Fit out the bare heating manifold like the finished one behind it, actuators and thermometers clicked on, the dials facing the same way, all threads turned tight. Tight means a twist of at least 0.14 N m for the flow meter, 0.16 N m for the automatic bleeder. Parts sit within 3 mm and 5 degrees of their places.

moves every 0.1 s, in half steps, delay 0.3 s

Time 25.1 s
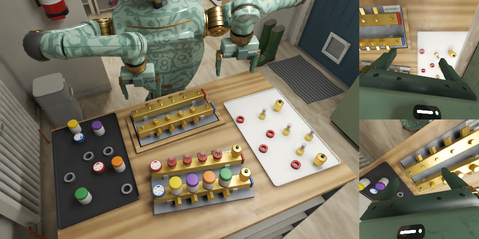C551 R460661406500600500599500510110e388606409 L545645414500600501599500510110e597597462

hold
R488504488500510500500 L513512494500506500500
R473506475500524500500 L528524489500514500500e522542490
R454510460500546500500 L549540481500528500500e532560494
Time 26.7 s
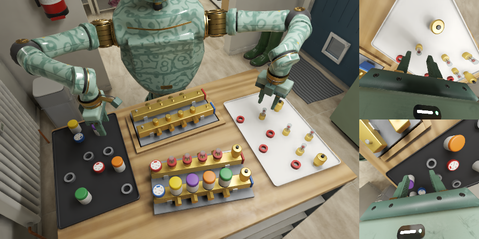C551 R426668373501600500495500400052e368618416 L577675402500600501578501437041e609625465

R456516459498552501500 L501500502
R472514473498532501500 L501500502
R483512484498516501500
R492506493498508501500
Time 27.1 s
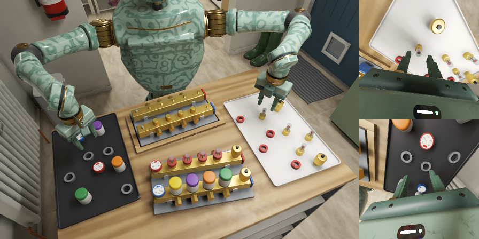C551 R413672361501600500440501420052e366622416 L577676402500600501577500437041e609626465

R496502497
R500500500500500500500
hold
hold
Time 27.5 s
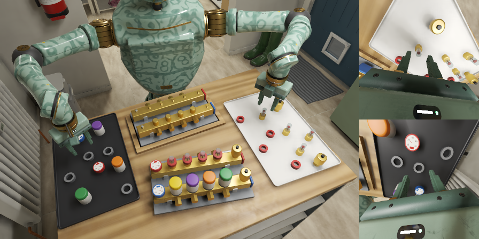C551 R410674358501600499430500428052e366624416 L577676402500600501577500437041e609626465

hold
hold
R501498502
L499498503
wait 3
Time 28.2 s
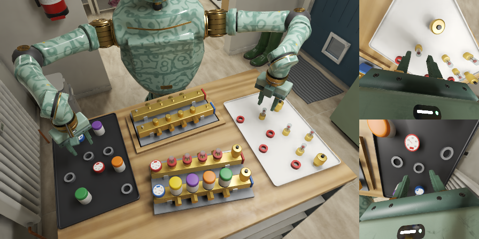C551 R410674358501600500430500428052e366624416 L577676402500600501577500437041e609626465

L500518500
L498536501
L498554501
L498560501501500502500
L498552501
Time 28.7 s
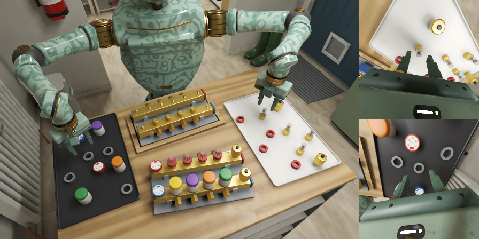C551 R410674358501600499430500428052e366624416 L577677402500600501577500437041e609627465

L498536501
R499498503 L498522501
L500512500
hold
